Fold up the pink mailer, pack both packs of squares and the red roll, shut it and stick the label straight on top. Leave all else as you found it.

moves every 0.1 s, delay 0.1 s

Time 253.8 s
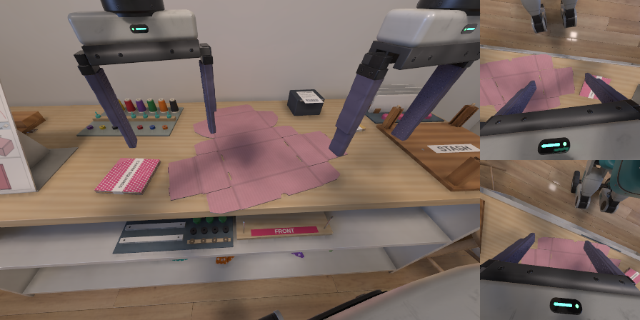C543 R553546310500600500405500469128e614494269 L467546316500600500405500469128e416491263 E482543

hold
R500498500 L500498500
R500494500e500494500 L500494500e500494500
R500487500e500487500 L500488500e500487500
R500482500e500482500 L500482500e500481500
R500477500e499479500 L500477500e501479500
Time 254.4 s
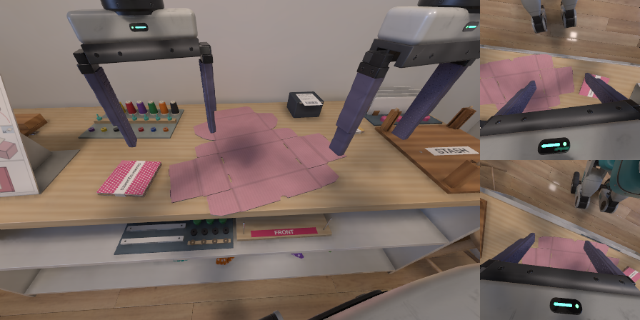C543 R553545310500600500405500469128e614495269 L467546316500600500405500469128e416492263 E482543

R500474500e499477499 L500474500e501478500
R500477500e499478500 L500477500e500479500
R500480500e500479500 L500480500e500479500
R500479500e500479500 L500479500e500479500
R500478500e500479500 L500478500e500479500
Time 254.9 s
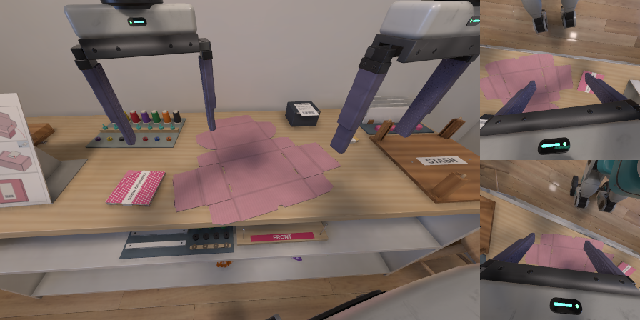C543 R553544310500600500405500469128e614494269 L467545317500600500405500469128e416492263 E482543

R500479500e500479500 L500479500e500479500
R500480500e500479500 L500480500e500479500
R500480500e500479500 L500480500e500479500
R500480500e500480500 L500480500e500479500
R500480500e500480500 L500480500e500480500
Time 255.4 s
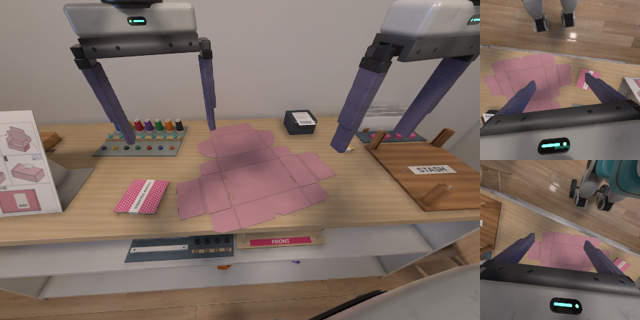C543 R553544310500600500405500469128e614494269 L467545317500600500405500469128e416492263 E482543

R500481500e500480500 L500480500e500480500
R500481500e500480500 L500481500e499480500
R500480500e500480500 L500481500e499480500
R500483500e501481501 L500483500e499481500
R500488500e502485501 L500488500e498484501
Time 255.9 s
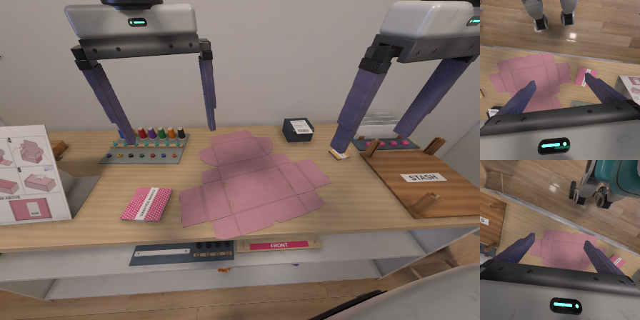C543 R553544310500600500405500469128e614494269 L467545317500600500405500469128e416492263 E482543

L500495500
hold
hold
hold
hold
L500499500
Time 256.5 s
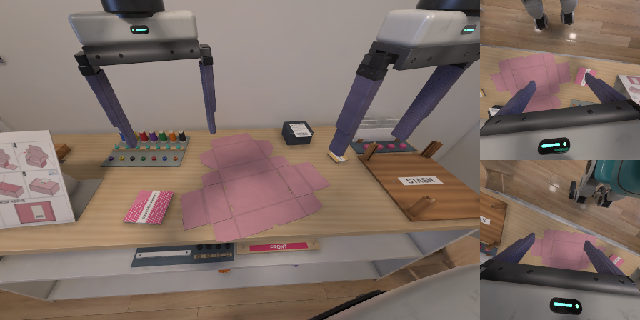C543 R553546310500600500405500469128e615494269 L467547316500600500405500469128e416491263 E482543

B500500498
B501500493
B502500487
B502500481
B503500475
B504500469
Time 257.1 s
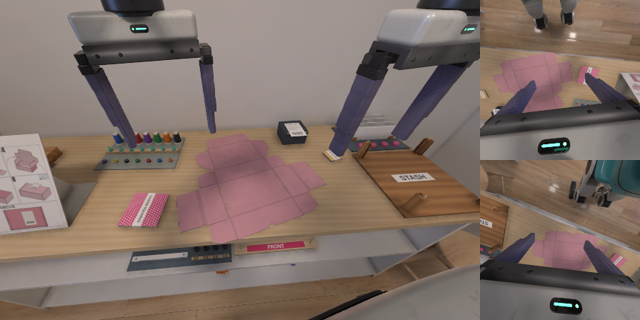C543 R553546310500600500405500469128e615494269 L467546316500600500405500469128e416491263 E482543

L501500500 B504500463
R501500500 B505500458
B506500453
B506499448
L500500501 B506499443
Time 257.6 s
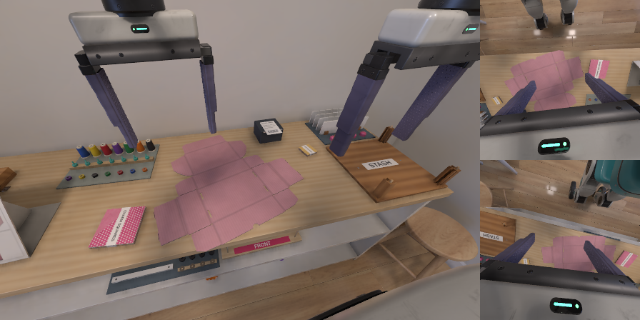C543 R553546310500600500405500469128e615494269 L467546316500600500405500469128e416491263 E482543

B507500439
B508500435
L500500500 B508499431
B508499428
B509500425
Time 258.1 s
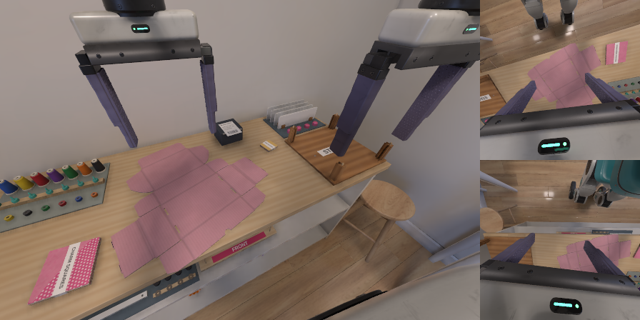C543 R553546310500600500405500469128e615494269 L467546317500600500405500469128e417491263 E482543

B509500422
B509499420
R501500499 B510499418
B510499417
B510499416
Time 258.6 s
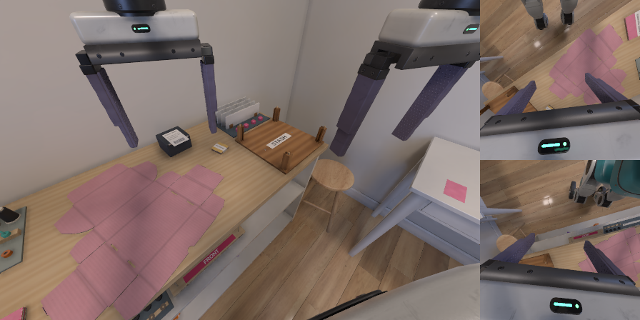C543 R553546310500600500405500469128e615494269 L468546317500600500405500469128e416491263 E482543

B510499415
B510500415
B510500415
B510499416
B510499417
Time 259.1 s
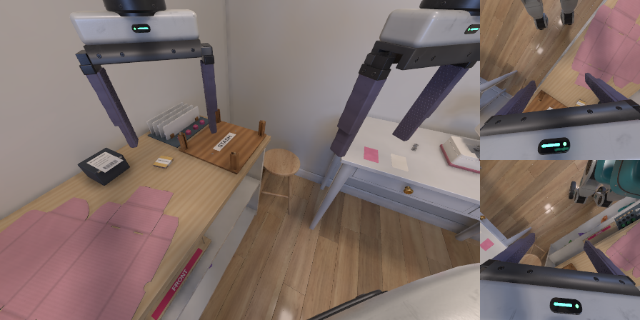C543 R554546310500600500405500469128e615494269 L468546317500600500405500469128e416491263 E482543

B509499419
B509499421
B509499423
B509500426
B508500429
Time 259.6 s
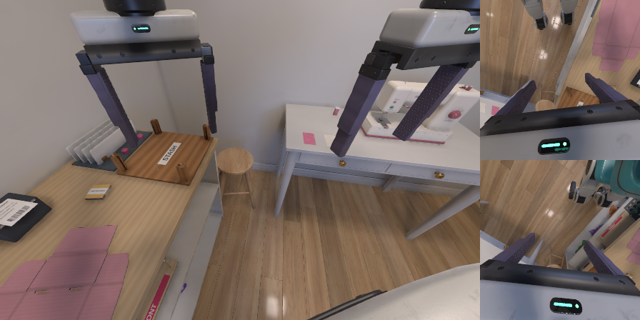C543 R554546310500600500405500469128e615494269 L468546317500600500405500469128e416491263 E482543

B508499432
B507499436
R500500501 B507500441
B507500445
B506500449
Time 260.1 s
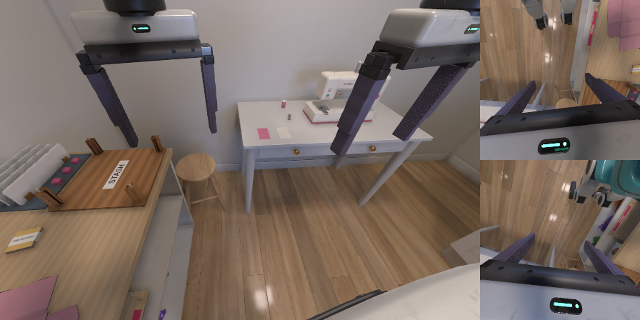C543 R553546310500600500405500469128e616494267 L468546317500600500405500469128e417491265 E482543

B505500454
B505500460
L499500499 B504499466
R499500500 B503499471
R499500500 B503500477
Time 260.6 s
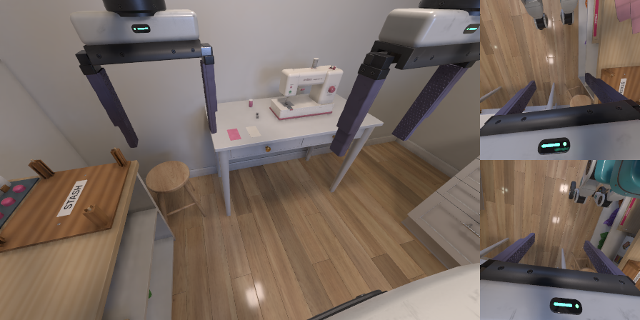C543 R553546310500600500405500469128e615494269 L467546316500600500405500469128e416491263 E482543

B502501483
L498500500 B501500489
B501500494
B507500498
B520500500
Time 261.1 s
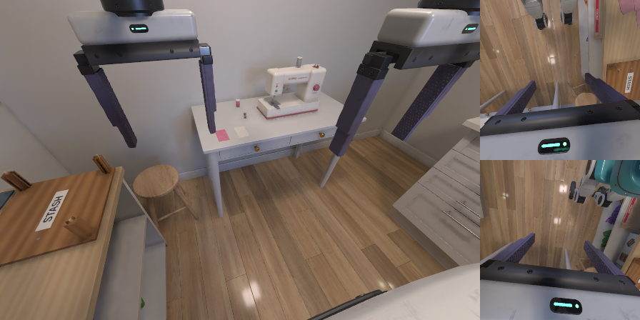C543 R553546310500600500405500469128e615494269 L467546316500600500405500469128e416491263 E482543

B535500501
L499502504 B545500501
R499501503 B546500500
B538500500
B523500500
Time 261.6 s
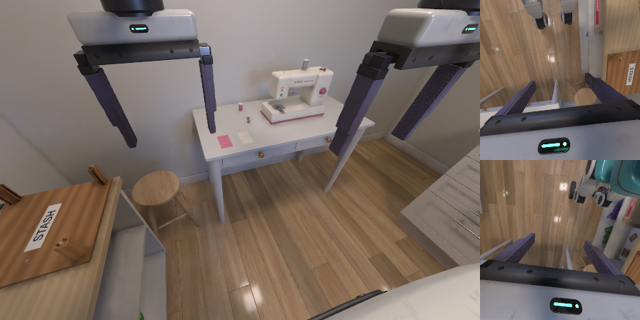C544 R553546310500600500405500469128e615494269 L467547316500600500405500469128e416491262 E482543

B507500501
B499500505
B498500511
B499500518
B500500524
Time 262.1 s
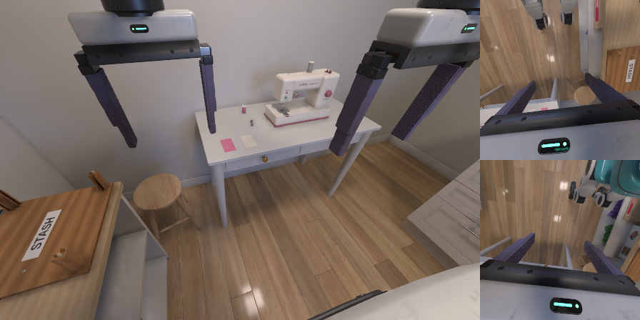C543 R553546310500600500405500469128e614494270 L467546317500600500405500469128e416491264 E482543

L499500500 B500500530
B500500535
R499500500 B501500541
B501500547
L499500500 B500500552
